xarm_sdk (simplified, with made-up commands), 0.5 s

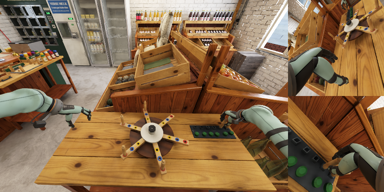R 554 -483 890, 0 0 -100, 100 0 0, 19, tips 13 25 104, 18 56 105, 4 57 105. L 452 303 1012, 0 0 -100, -63 77 0, 58, tips 13 -3 105, 18 -75 105, 3 -75 105. Base. Head 1 32. Camera 133 1 1413, 79 1 -61, 1 -100 0
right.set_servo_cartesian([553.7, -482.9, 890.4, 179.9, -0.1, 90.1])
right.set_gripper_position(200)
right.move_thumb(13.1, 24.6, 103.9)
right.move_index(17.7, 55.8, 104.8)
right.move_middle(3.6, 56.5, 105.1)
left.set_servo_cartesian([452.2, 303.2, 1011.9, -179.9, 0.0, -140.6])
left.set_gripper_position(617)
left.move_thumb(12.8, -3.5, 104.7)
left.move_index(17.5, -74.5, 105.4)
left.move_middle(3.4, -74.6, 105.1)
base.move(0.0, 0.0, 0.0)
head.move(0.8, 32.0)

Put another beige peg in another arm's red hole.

right.set_servo_cartesian([553.6, -482.1, 883.2, 179.9, 0.0, 90.3])
right.set_gripper_position(156)
right.move_thumb(13.7, 30.6, 104.3)
right.move_index(18.2, 51.3, 105.1)
right.move_middle(3.6, 50.5, 105.2)
left.set_servo_cartesian([452.2, 303.4, 1011.9, -179.8, 0.0, -140.6])
left.set_gripper_position(622)
left.move_thumb(13.0, -3.5, 104.8)
left.move_index(17.5, -74.7, 105.4)
left.move_middle(3.1, -74.4, 105.7)
base.move(0.0, -0.1, 0.0)
